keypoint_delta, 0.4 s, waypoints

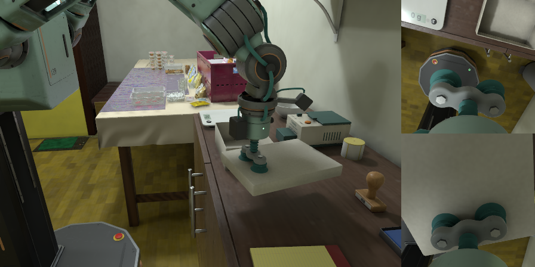R 97 265 478, -1 100 0, 35 1 -94, 0. L 22 50 824, 0 100 0, 10 0 -100, 40. Camera 368, -1 39 92, 100 2 0

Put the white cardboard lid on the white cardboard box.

R500484556492501494507501504 L500500500
